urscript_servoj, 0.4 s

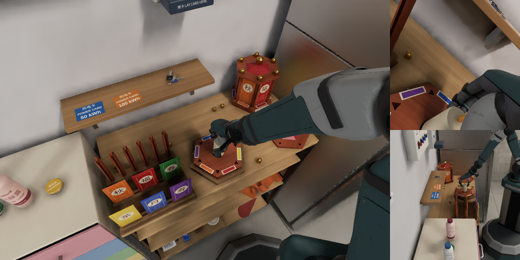R joints 56 17 133 -7 0, 331 -368 97, -1 0 -100, 57 -82 0, 33, tips 15 22 124, 21 69 125, 4 70 125. Torso joints 576. Base. Camera 317 54 730, 13 -58 -80, -98 -20 -1
servoj([0.9688, 0.2938, 2.3231, -0.1168, -0.0056])
rq_move(167)
set_thumb([0.015, 0.022, 0.124])
set_index([0.021, 0.069, 0.125])
set_middle([0.004, 0.070, 0.125])
set_torso([0.576])
set_base([0.000, 0.000, 0.0000])

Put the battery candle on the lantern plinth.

servoj([0.9655, 0.3289, 2.3201, -0.1483, -0.0109])
rq_move(206)
set_thumb([0.016, 0.034, 0.122])
set_index([0.020, 0.061, 0.123])
set_middle([0.004, 0.065, 0.124])
set_base([0.000, 0.000, 0.0001])
